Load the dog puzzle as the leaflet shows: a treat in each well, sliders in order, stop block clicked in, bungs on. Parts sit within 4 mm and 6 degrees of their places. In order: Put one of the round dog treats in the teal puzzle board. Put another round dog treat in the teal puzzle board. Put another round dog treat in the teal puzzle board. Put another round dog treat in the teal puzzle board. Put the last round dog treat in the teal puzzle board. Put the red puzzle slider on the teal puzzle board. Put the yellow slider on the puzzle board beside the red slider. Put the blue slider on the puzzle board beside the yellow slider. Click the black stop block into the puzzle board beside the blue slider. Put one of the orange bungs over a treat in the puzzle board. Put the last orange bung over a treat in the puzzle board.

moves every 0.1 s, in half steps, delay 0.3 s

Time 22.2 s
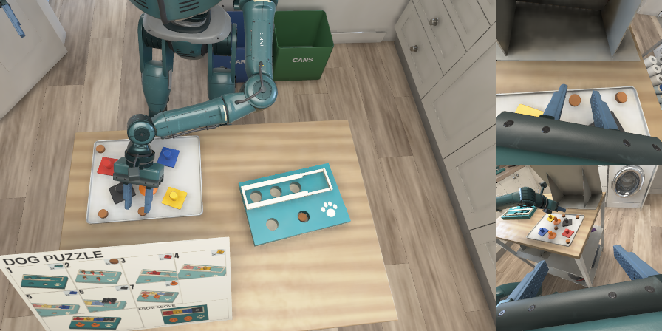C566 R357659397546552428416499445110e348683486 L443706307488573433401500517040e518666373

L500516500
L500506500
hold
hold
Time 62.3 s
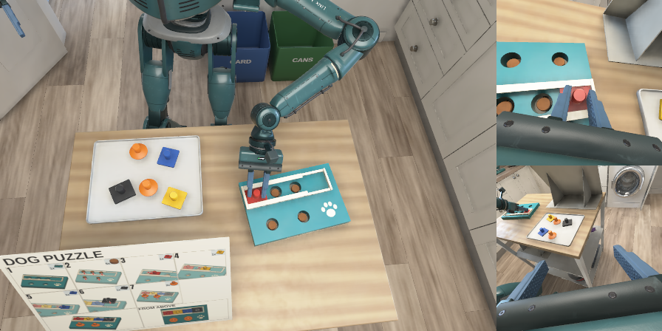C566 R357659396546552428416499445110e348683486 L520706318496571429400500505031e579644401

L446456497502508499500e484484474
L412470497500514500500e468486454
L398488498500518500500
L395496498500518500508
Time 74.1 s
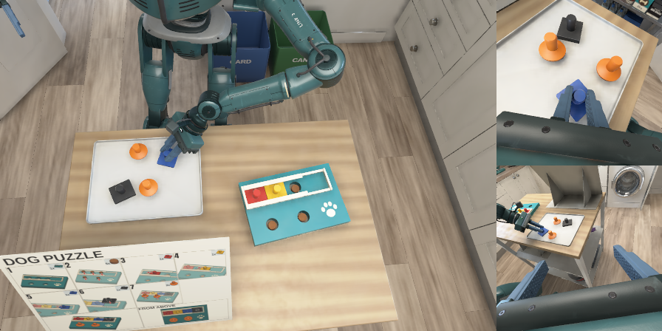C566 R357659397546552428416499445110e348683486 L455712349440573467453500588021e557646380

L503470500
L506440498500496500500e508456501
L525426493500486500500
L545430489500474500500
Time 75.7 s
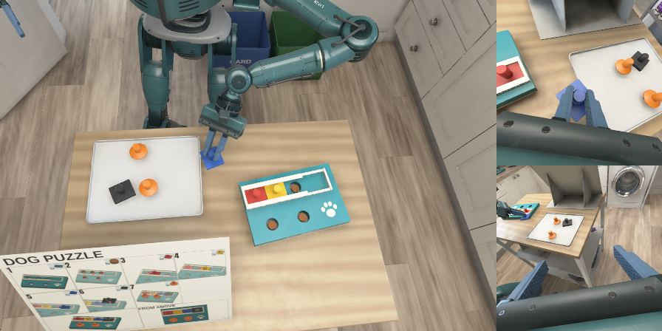C566 R357659396546552428416499445110e348682487 L491695341473573437408500540020e576639396

L570500487502464499500
L570500487502464499500
L568500488500464500500
L566500490500464500500e506496511
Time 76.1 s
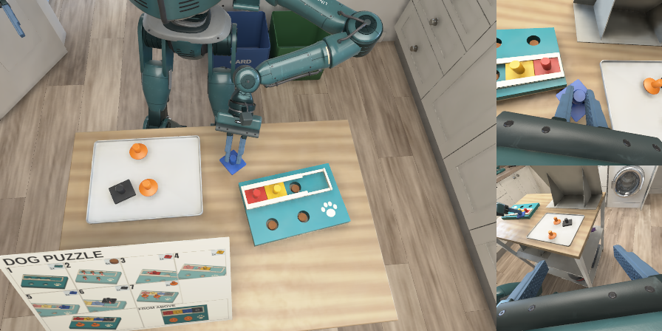C566 R357659397546552428416499445110e348682487 L506695338490573432401500513020e579640401

L569500490500462500500e508490509
L571500489500462500500
L569500490500464500500
L568500491500464500500
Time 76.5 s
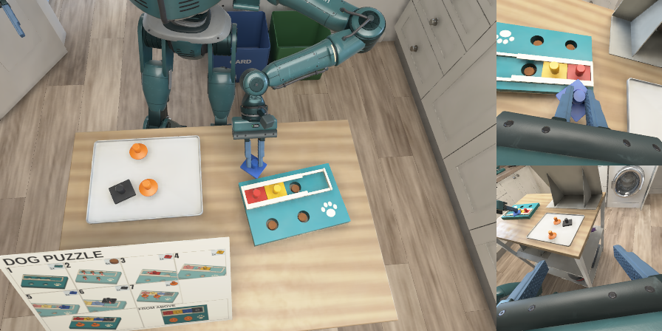C566 R357659397546552428416499445110e349682487 L520695335509573432401500486020e581640404

L568500491500464500500
L568500491500464500500
L568500491500464500500
L566500493500464500500
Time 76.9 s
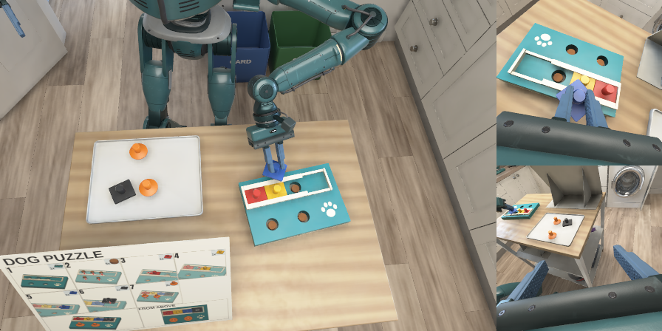C566 R357659397546552428416499445110e348683486 L535695333527573437409500460020e583639406

L566502493500464500500
L567506494502464499500
L563514495502466499500e496496493
L555520494500470500500
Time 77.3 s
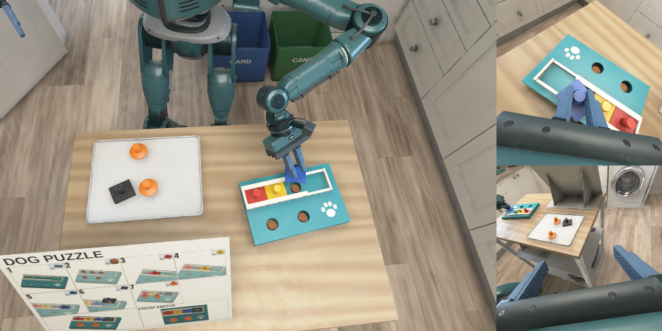C566 R357659397546552428416499445110e348683486 L550695331543573447423499436020e583640407

L537528495499478498500
L522532498500488500500
L510520500
L503506500500498500500
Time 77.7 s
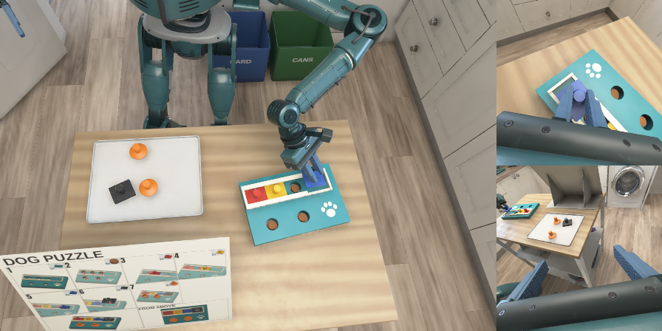C566 R357659396546552428416499445110e348682487 L563699330555573459440500420020e582640406

hold
hold
L500502500506502501500
L500504500511502504500
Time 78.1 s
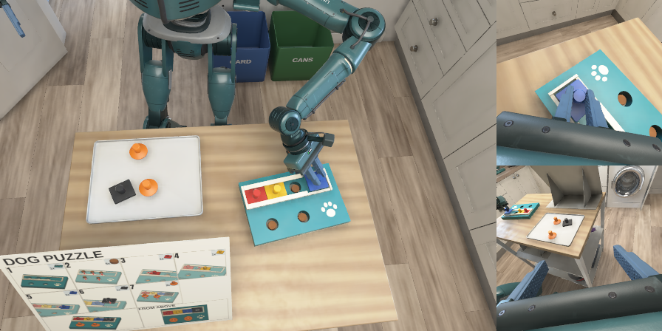C566 R357659397546552428416499445110e348682487 L565702330556573461443500418020e582641405

L499504498514500504500
L499504498514500504500
L500506500511502504500
L502508499508500504500
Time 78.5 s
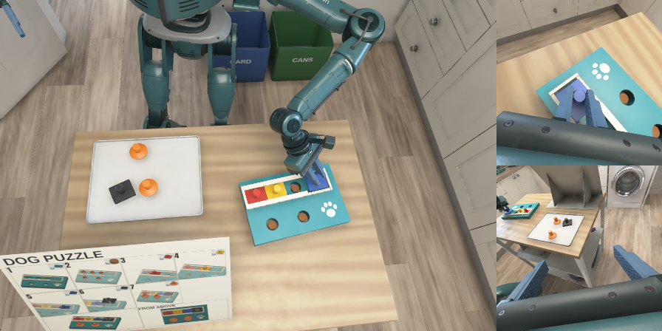C566 R357659397546552428416499445110e348682487 L565703330555576465443504418020e581641404

L502508496
L501504494500500500500
L500504497492500496500
L499506498483500495500
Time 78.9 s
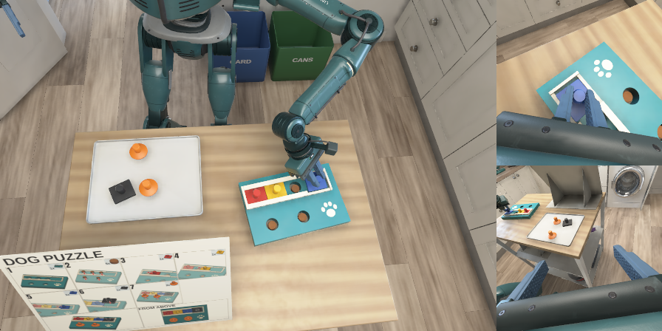C566 R357659397546552428416499445110e348682487 L565704329553580471442508419020e580641403

L498508501481500495500
L498510501483500495500
L492508499490500498500
L485506497
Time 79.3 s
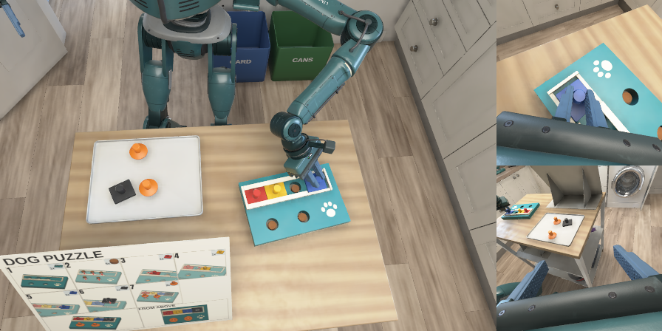C566 R357659397546552428416499445110e348682487 L565705329555576465443504418020e580642403

L486506496
hold
hold
hold
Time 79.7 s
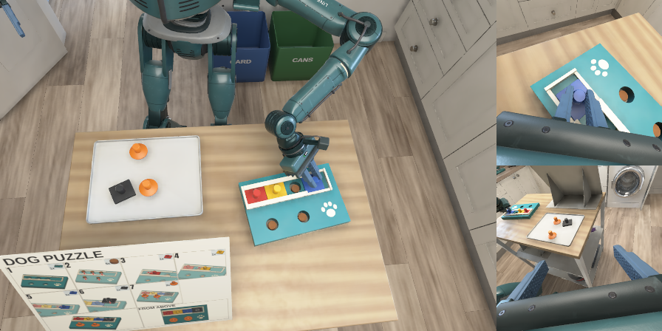C566 R357659397546552428416499445110e348682487 L563706329557573461443501418020e580643403

L478506495
L458504490
L449504488
L454504488
L462504492
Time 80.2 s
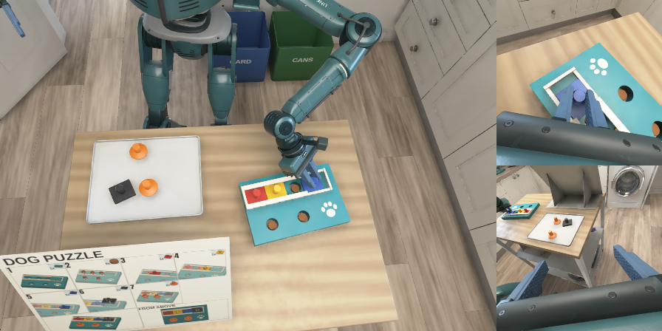C566 R357659397546552428416499445110e348682487 L561706329557573461443500418020e579643402

L474504493
L487504497
hold
hold
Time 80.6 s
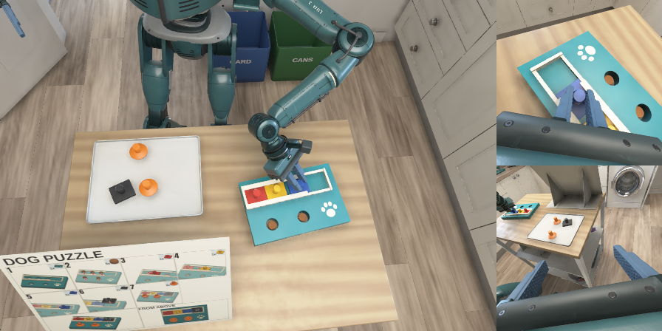C566 R357659397546552428416499445110e348682487 L551706326556573461443500418020e575644395

L500502500500500500515
L500502500500500500512
hold
L498496501e503488500
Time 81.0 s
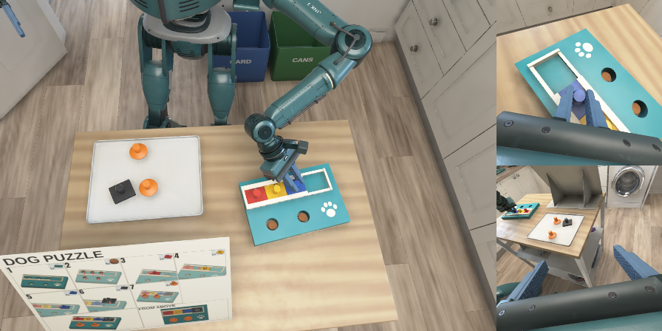C566 R357659397546552428416499445110e348682487 L550706326556573461443500418020e574645394

L490472500500502500500e502484499
L475450497500506500500e500482497
L442456496500516500500e486486483
L410476494500524500500
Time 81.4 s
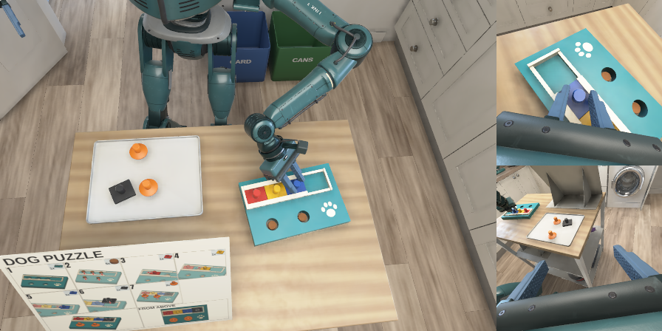C566 R357659397546552428416499445110e348683486 L550705326556573461442500418032e574644394

L391490493500526500500
L388496493499526498508
L387500494499528498500
L390500494499528498500e445504457
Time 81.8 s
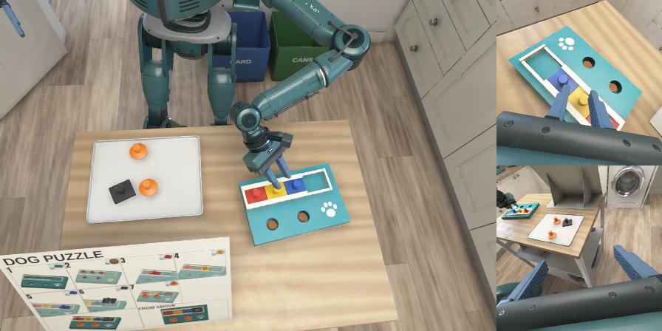C566 R357659397546552428416499445110e349682487 L535697325551573454432500426032e571641391

L388500493500528500500e440500458
L388500493500528500500e437500461
L388500493498528501500e435504465
L387500494498530501500e436506469
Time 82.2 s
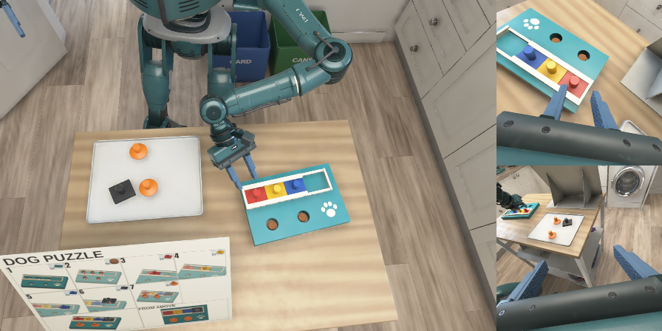C566 R357659396546552428416499445110e348682487 L514697324542572445420500440040e559643381

L388500496500528500500e433504472
L385500495499528498500e426500473
L387500494497528500500
L387498494498530501500
